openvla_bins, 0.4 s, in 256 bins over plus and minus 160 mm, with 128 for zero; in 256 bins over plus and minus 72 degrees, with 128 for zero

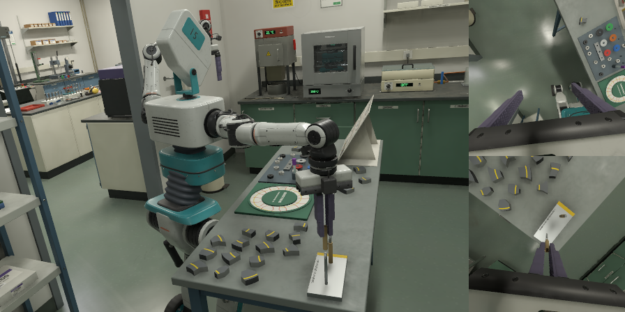R 233 191 968, 10 94 32, 98 -14 10, 11. L -127 -409 1975, 10 94 32, 73 15 -66, 128. Base. Camera 1519, -10 -94 -32

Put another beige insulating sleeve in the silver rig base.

129 138 130 129 128 128 15 128 128 128 128 128 128 255 128 128 128
